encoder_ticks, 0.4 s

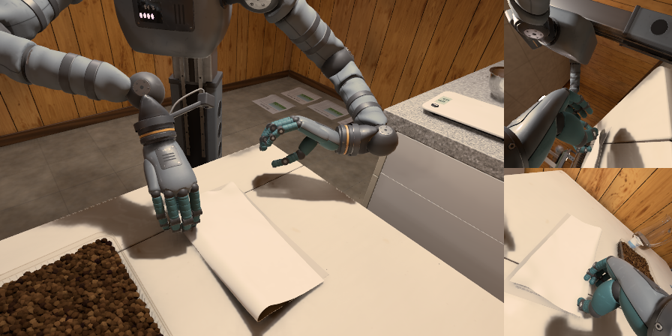R joints 72 12 -104 104 -149 63 -108, 379 104 782, 0 0 -100, 80 60 1, 36, tips 15 21 124, 21 72 125, 4 72 125, -12 73 122, -28 75 109. L joints -32 44 23 91 134 -101 -132, 225 248 829, 32 -74 -59, 33 67 -67, 28, tips 15 -25 125, 21 -68 126, 4 -68 125, -13 -69 122, -28 -70 109. Torso joints 684. Camera 771 253 1192, -80 -6 -60, -12 99 6
2863,2184,870,3237,358,2763,824,36,15,21,124,21,72,125,4,72,125,-12,73,122,-28,75,109,1686,2553,2311,3086,3572,898,544,28,15,-25,125,21,-68,126,4,-68,125,-13,-69,122,-28,-70,109,684

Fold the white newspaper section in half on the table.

2891,2196,891,3264,394,2783,812,35,15,22,124,21,73,126,4,72,125,-13,73,122,-28,75,109,1683,2553,2313,3088,3573,899,544,28,15,-25,124,21,-69,125,4,-69,125,-13,-69,122,-28,-71,110,684
